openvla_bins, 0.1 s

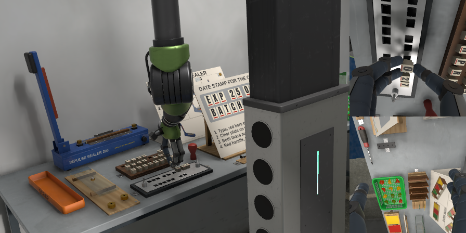R 481 -334 1874, 9 96 27, -57 -18 80, 126, tips 0 -75 146, 12 74 147, -12 74 147. L -7 156 1457, 9 96 28, -57 -18 80, 15, tips 0 16 145, 12 -16 146, -12 -15 147. Base. Camera 605, -9 -96 -28

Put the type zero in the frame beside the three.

128 128 128 128 128 128 255 128 128 128 128 128 128 128 128 128 129 131 129 128 130 129 0 128 128 128 128 128 128 128 128 128 128 128 128
